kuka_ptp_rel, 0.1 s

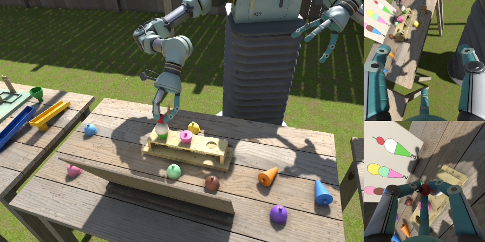R joints 52 59 -48 106 66 -101 -90, 597 -445 156, 61 -31 -73, -68 27 -69, 20, tips 0 -17 146, 15 9 146, -17 9 146. L joints 51 43 -23 144 -122 106 -108, 357 97 268, 21 -71 -68, -94 -33 5, 142, tips 0 82 147, 71 -41 147, -71 -41 147. Torso joints 320. Base. Camera 1276 -305 732, -75 -7 -66, -3 100 -8

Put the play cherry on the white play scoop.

R: PTP_REL {A1 -0.09, A2 0.03, A3 -0.02, A4 -0.03, A5 -0.11, A6 0.15, A7 -0.04}
R: GRIP(5.2)
